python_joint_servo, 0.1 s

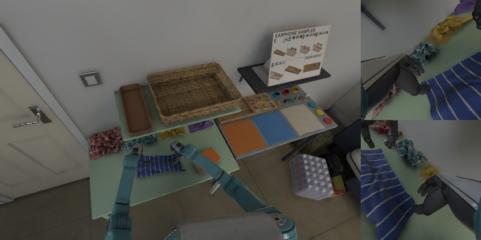R joints 46 9 -40 78 14 -68 32, 604 -72 51, -1 7 -100, 99 13 0, 38, tips 15 21 124, 21 74 125, 4 74 125. L joints 48 11 -31 68 20 -56 17, 656 135 50, 7 -9 -99, -98 17 -9, 38, tips 15 -20 124, 21 -73 125, 4 -73 125. Torso joints 279. Base. Camera 156 110 1095, 53 -23 -81, -32 -95 6
right.servo_j([0.800, 0.156, -0.700, 1.354, 0.244, -1.184, 0.566])
right.gripper.move(0.038)
right.move_thumb(0.015, 0.021, 0.124)
right.move_index(0.021, 0.074, 0.125)
right.move_middle(0.004, 0.074, 0.125)
left.servo_j([0.831, 0.190, -0.540, 1.178, 0.346, -0.984, 0.295])
left.gripper.move(0.038)
left.move_thumb(0.015, -0.020, 0.124)
left.move_index(0.021, -0.073, 0.125)
left.move_middle(0.004, -0.073, 0.125)
torso.move(0.279)
base.move(0.000, 0.000, 0.000)

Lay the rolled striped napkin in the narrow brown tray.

right.servo_j([0.770, 0.162, -0.695, 1.411, 0.210, -1.217, 0.614])
right.gripper.move(0.044)
right.move_thumb(0.015, 0.019, 0.124)
right.move_index(0.021, 0.076, 0.125)
right.move_middle(0.004, 0.076, 0.125)
left.servo_j([0.795, 0.210, -0.539, 1.259, 0.322, -1.031, 0.324])
left.gripper.move(0.044)
left.move_thumb(0.015, -0.017, 0.124)
left.move_index(0.021, -0.075, 0.125)
left.move_middle(0.004, -0.075, 0.125)
